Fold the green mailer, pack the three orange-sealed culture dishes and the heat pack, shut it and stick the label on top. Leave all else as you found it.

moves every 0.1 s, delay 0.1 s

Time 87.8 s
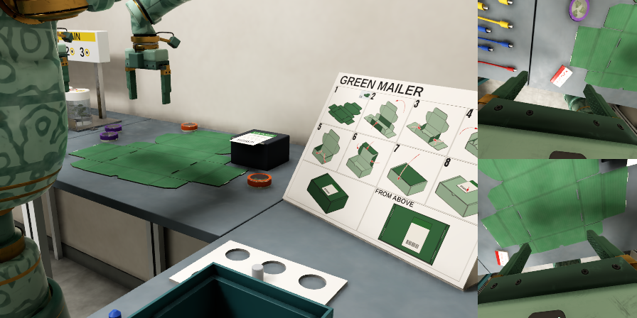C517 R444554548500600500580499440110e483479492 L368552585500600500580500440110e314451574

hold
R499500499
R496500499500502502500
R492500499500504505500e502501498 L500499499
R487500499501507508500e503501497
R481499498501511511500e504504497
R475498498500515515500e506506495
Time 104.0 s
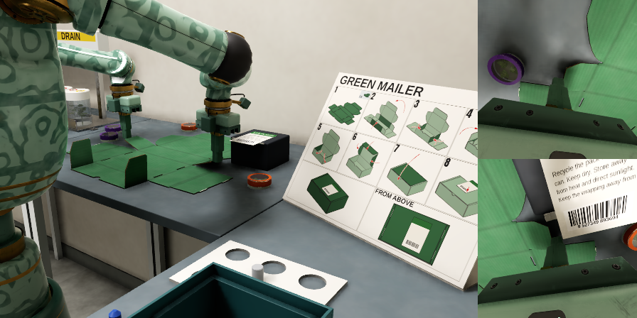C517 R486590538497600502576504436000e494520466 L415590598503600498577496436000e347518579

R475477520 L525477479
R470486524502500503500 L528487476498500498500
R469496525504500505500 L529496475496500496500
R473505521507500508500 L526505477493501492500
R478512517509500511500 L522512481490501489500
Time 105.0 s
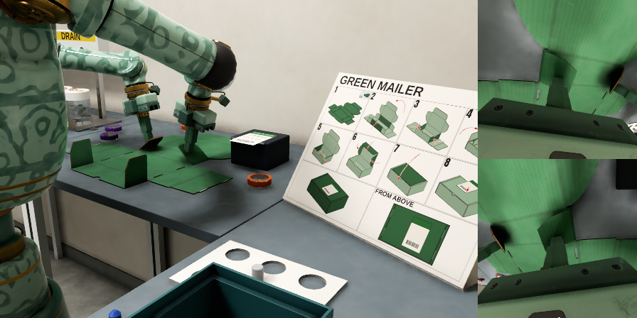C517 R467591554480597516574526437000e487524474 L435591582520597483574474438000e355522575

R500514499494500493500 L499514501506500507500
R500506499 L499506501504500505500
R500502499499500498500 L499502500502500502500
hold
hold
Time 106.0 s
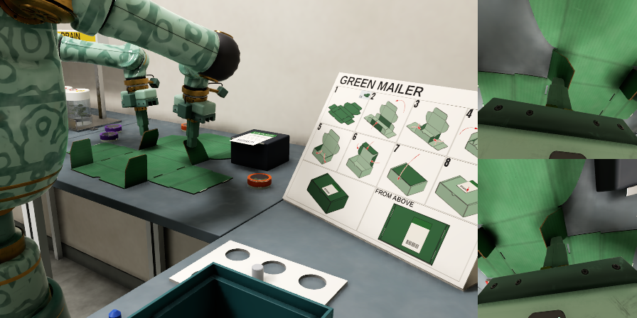C517 R470583550490599509576513436000e489520476 L431583584510599491576487436000e356517577

R518480453 L450481509501500502500
R521494445 L442495511
R522502443499499500500 L440503512500500501500
R522510444 L441510512
R522517448498500499500 L446516512501500502500
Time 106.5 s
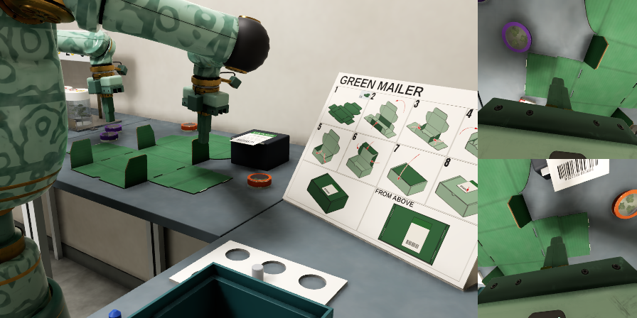C517 R480577524492599507576510436000e501513454 L403577590508599494576490436000e331511583

R520526457497500497500 L455526511502500504500
R517533467496500496500 L465533510502500504500
R512533477496500497500 L475533509502500503500
R508528485498500498500 L483528506502500503500
R504522492499500499500 L491522503502500502500
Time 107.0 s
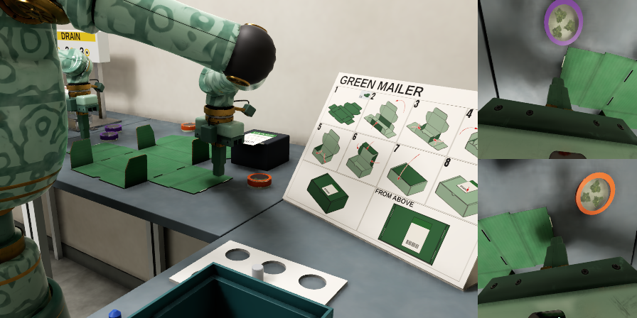C517 R489592506497600502576504436000e503516437 L384592595503600497577496436000e315514580

R501516497 L498516500
R499509500 L500509499
hold
hold
R495501503 L504501497
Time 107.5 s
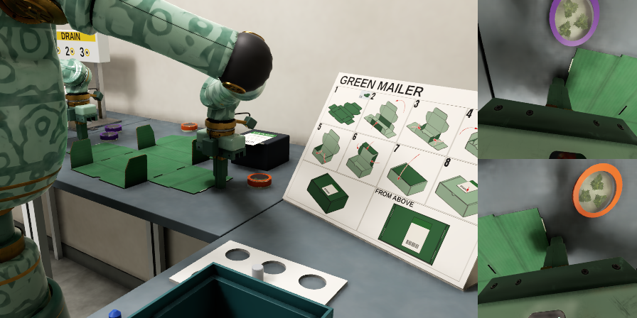C517 R489598505498600502576503436000e501519437 L382597595502600499577498436000e316517579

R491499506 L507499494500501500500
R491492506 L508492494
R495482505 L505482496
R490473508 L509474492
R485470511 L514470487
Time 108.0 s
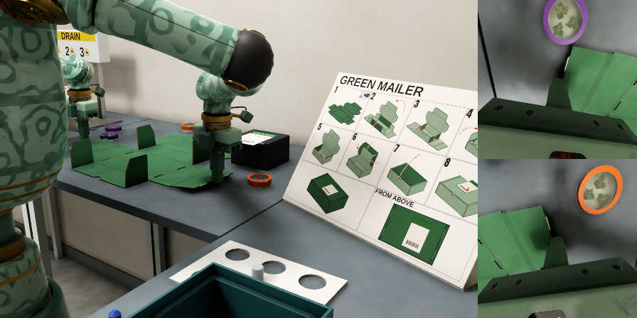C517 R487593506499600501576501435000e502518438 L384593594501600499576499435000e316516580

R478472518 L522472482
R472477523 L528477477498501498500
R469487526503499504500 L531487474496501496500
R470498525506499507500 L530498474494500494500
R474505521509500510500 L526506478491500490500
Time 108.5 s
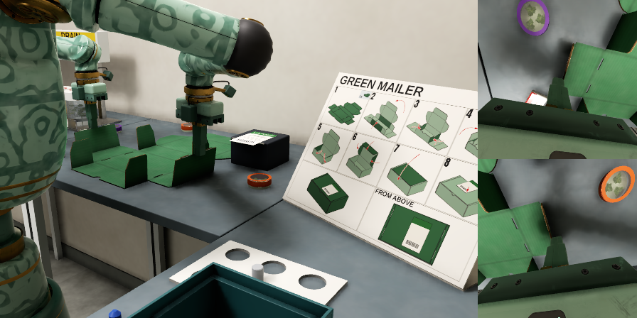C517 R476580516496600503577505436000e502514447 L396580584504600497576495435000e322512582

R478512517511500513500 L521512482489500487500
R483519513510500512500 L516519486490500488500
R488525509507500508500 L512522489493500491500
R494526504501500501500 L508522493499500498500
R497519502497500496500 L504517497503500504500
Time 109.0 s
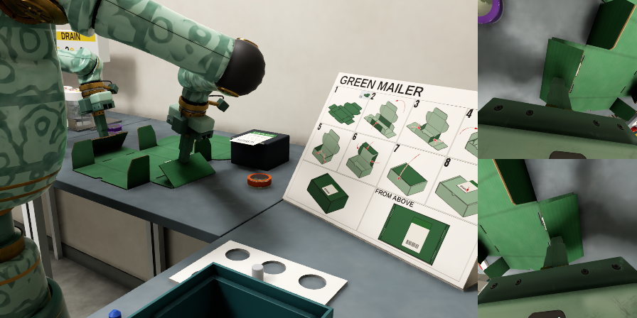C517 R466589524479596518573528438000e499522446 L405588576521596482573472438000e323519579

R499510500496500496500 L500510499503500504500
L499504500
hold
hold
R500500500 L500503500
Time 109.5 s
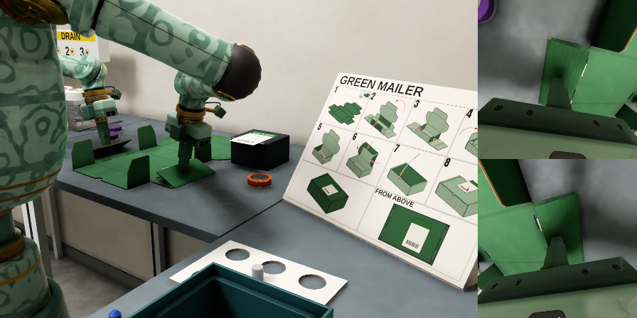C517 R466592524483597514575522437000e498524449 L405592576517597485574477437000e326521579

R501500499 L498503500
R509496492500499499500 L493496504501500502500
R519493485499499498500 L487489510503500503500
R526497479498500497500 L481495515504499504500
R527505477497500496500 L479507517503499504500
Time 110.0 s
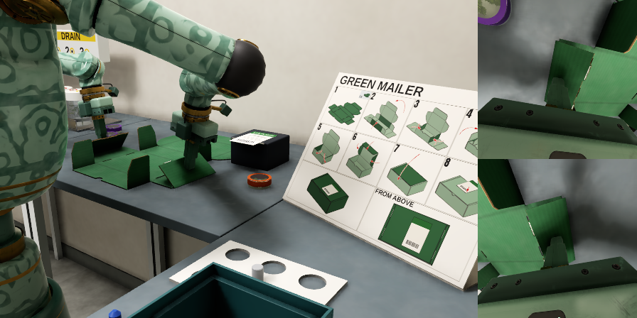C517 R471590520484598513576520438000e499522446 L402590579515598488575481436000e324520579

R519515484497500496500 L485516512502500503500
R508520493497500497500 L494519505502500502500
R499516500 L502513498
R494506505 L506504495
R495494504 L505494496
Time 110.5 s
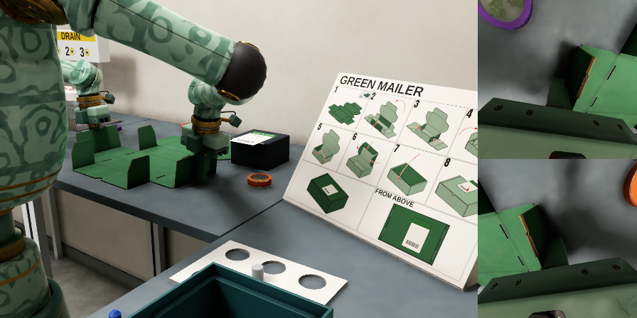C517 R478597515489599509576514437000e499523442 L397597582511599491576486436000e323521578

R496486503 L503486497
R495478504 L505478496
R491474507 L508474492
R487474510502500502500 L512473489498501498500
R486477511503500503500 L513477488497501497500
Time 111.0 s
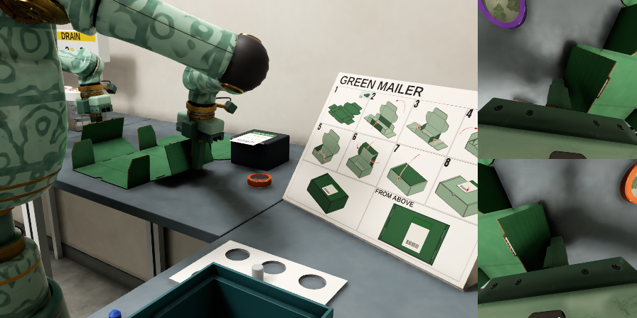C517 R475588517490599509576514437000e500520444 L400588580510599492576487436000e324518580

R489486508502500503500 L510487491
hold
L502499498499500499500
hold
hold
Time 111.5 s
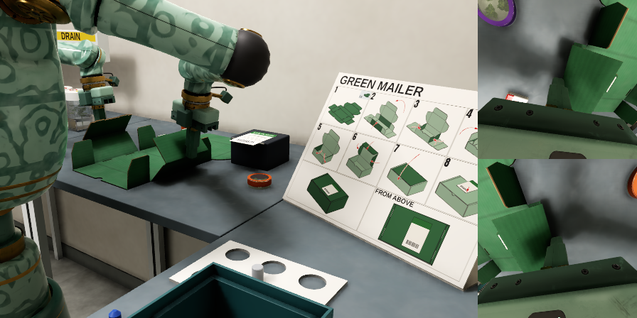C517 R472583519487599511576517437000e501518446 L403583578513599489575483436000e325516581

R509494491500500500500 L490493507500500500500
R517485484499499499500 L482483512501501501500
R510467488497497496500 L486467505504505504500
R495456499496492493500 L495459493507511507500
R478468516499480494500 L503469483507522506500
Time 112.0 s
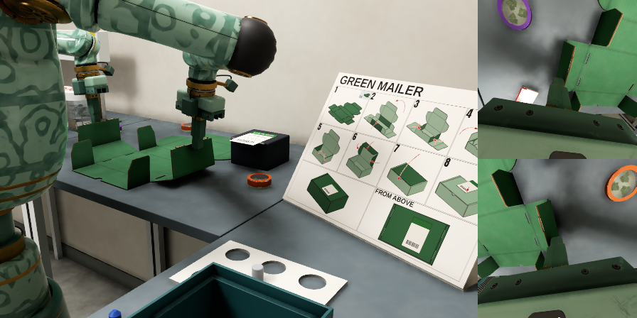C517 R475574515491599508578512439000e503513442 L398573580509599493572489432000e321511582

R464487530502469497500 L508487475504531504500
R457498537504464499500 L510498472503536503500
R457501538505463499500 L510501472503536502540
R459504534505463499500 L506502472502536501540
R462507531505464499500 L502504472501536500540
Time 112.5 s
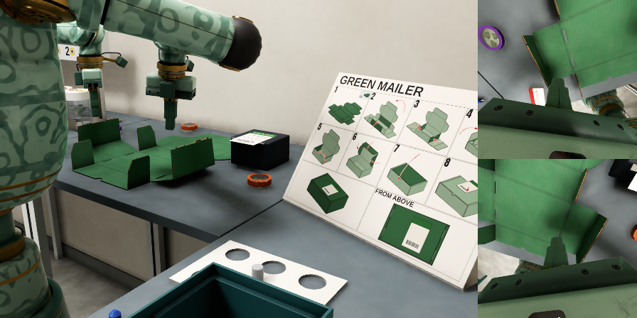C517 R456569532491599508599509494000e498513463 L402568567500600499522499402015e331508584

R467511528506464499500 L497507473500536500540
R470514525506463498500 L493509473500536500538
R472515523506463497500 L491510473500536500500
R474515521506465498500 L490509474500534500500
R479513517505472498500 L492507479500528500500
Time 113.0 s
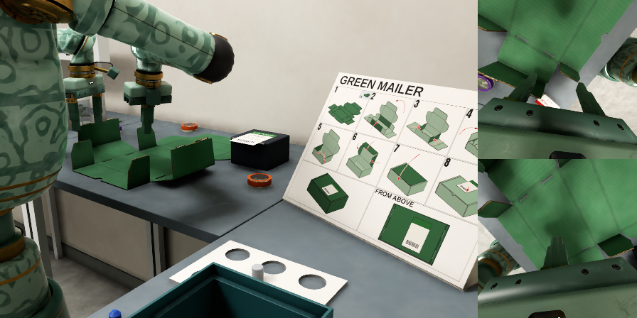C517 R440576546488599510581504559000e486521479 L400572552500600500456500410078e334514582

R485509512504480499500 L494505485500520500500
R492505506503489499500 L497503492499510500500
hold
L500500500500500500500
hold
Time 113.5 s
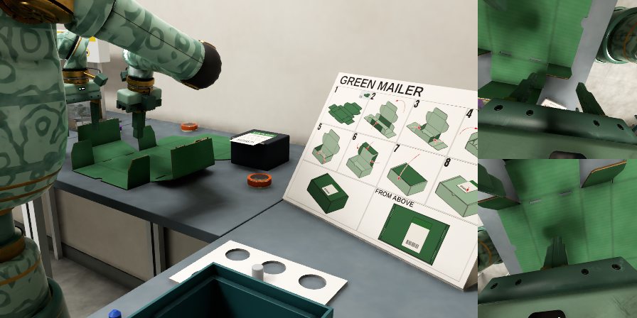C517 R434579550487599511563499577000e480525483 L398574547500600500435500424078e334517581

R500501500 L500500499
R497511502 L502503496500499500500
R494522504 L503506493
R491530506 L502511495500499500500
R491532507 L501514498
R492526506 L500515500
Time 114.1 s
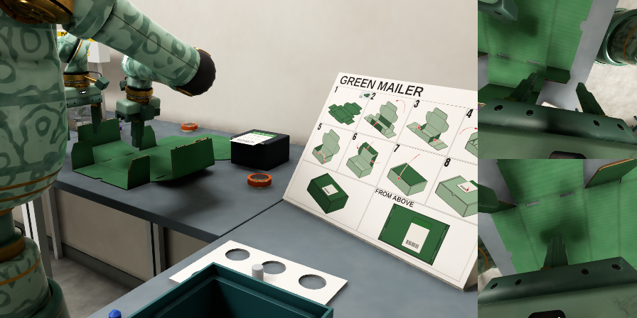C517 R432587552487599511564500577000e476529484 L399577545500600500436500423078e336519580

R495519504 L499515500
R498514501 L500514499
R498510500 L500512499
R499505500 L500507500
hold
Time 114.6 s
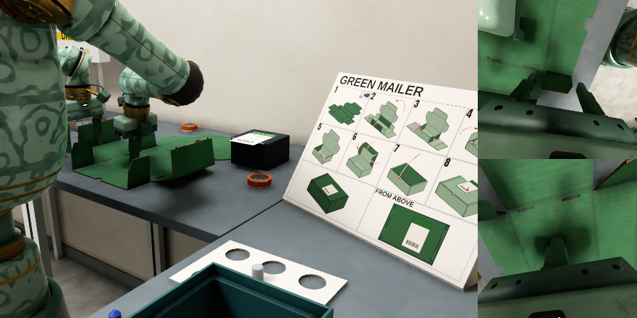C517 R430597554487598512564499577000e471533485 L399585545500600500436500423078e335523578

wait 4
L500499501
hold
R499505500
hold
hold
L504498506
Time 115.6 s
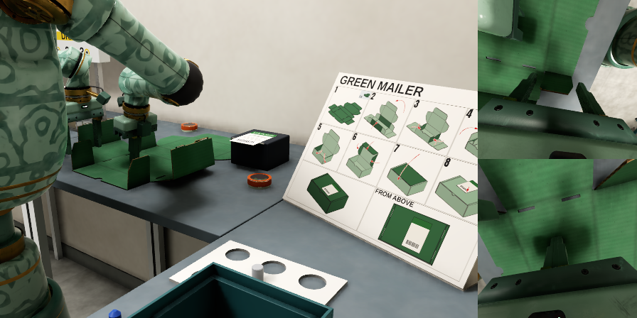C517 R430597554487599512564499577000e471533485 L399585545500600500436500423078e335524578

L509496512
L514490517
L516486520
L519487524
L521492527
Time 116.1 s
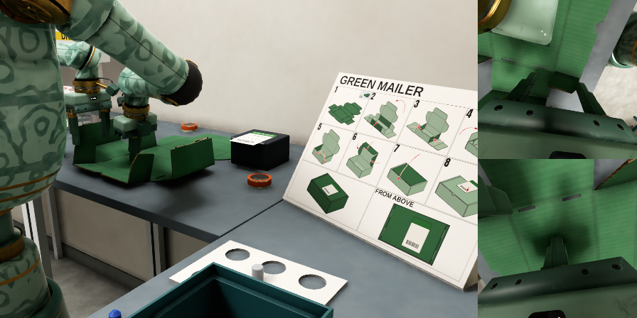C517 R430597554488599512564499577000e471533485 L404580551499600498436498423081e338520579

R499505499499500501500 L523499529
L522505528
L521510525
L519513522
L516513518
